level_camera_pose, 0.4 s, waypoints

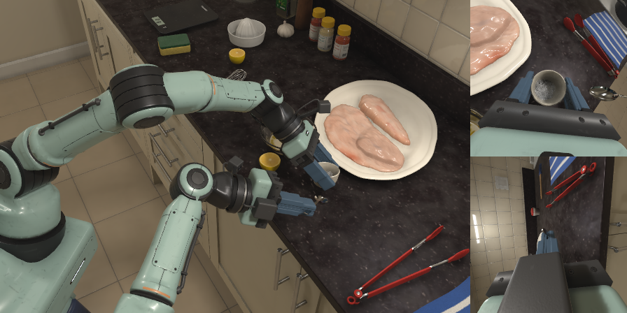R 133 684 556, 93 35 8, -31 89 -34, 1. L 205 755 704, 66 67 -35, -29 -21 -93, 59. Camera 1722, 0 70 71, 100 0 0
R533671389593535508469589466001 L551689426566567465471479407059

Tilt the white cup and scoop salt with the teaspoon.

R533671389593535508469589466000 L551696426566571476466499406048
